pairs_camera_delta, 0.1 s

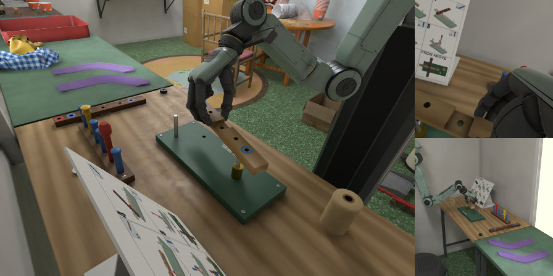R 17 -55 599, 9 93 35, -89 23 -38, 29, tips 19 30 149, 31 78 150, 9 78 150, -14 52 68. Base. Camera 448, 5 -81 -59

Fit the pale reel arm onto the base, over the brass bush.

position x=+25 y=+33 z=-31 rotation rx=+0.0 ry=-8.0 rz=-5.9 grip=-15 thumb thumb_x=+4 thumb_y=+37 thumb_z=-13 index index_x=-3 index_y=-18 index_z=-7 middle middle_x=-2 middle_y=-18 middle_z=-8 ring ring_x=+0 ring_y=-1 ring_z=+0
